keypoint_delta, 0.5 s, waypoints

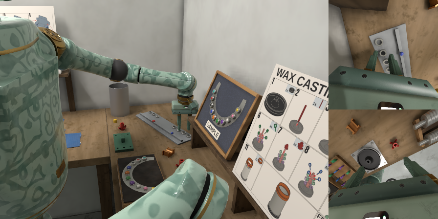R 35 432 252, 0 100 0, -6 0 -100, 110. L 92 533 1051, -1 100 -1, -100 -1 -7, 31. Base. Camera 1394, 0 39 92, 100 -1 0

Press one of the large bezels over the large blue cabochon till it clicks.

R500500500 L500507499499500501499500501 B500500500
